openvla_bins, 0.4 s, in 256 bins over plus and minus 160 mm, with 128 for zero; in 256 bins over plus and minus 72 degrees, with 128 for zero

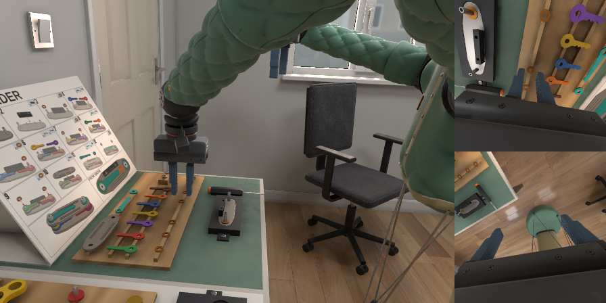R 140 -218 893, -4 95 32, 34 -29 89, 110. L -103 85 742, -4 95 32, -100 -6 6, 23. Base. Camera 1190, 4 -95 -32

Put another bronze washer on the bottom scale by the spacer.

128 128 128 128 128 128 255 127 138 131 128 128 128 53 128 128 128
